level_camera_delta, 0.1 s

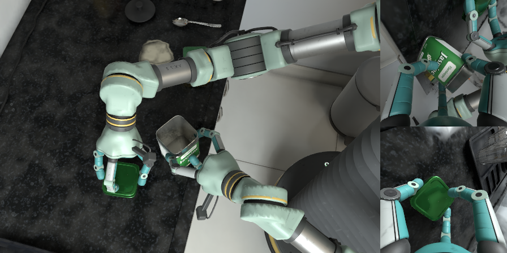R -167 828 226, -14 79 -60, -93 -30 -19, 63, tips 0 -53 146, 15 9 140, -36 31 146. L -8 807 289, -57 54 62, -82 -42 -39, 59, tips 0 48 146, 17 -10 141, -36 -25 146. Camera 880, -1 92 40, 100 1 0

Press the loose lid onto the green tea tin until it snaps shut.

R504458503499484500485t500523497i499499500m514471493 L501503501499500500485t500478496i498501500m521521493
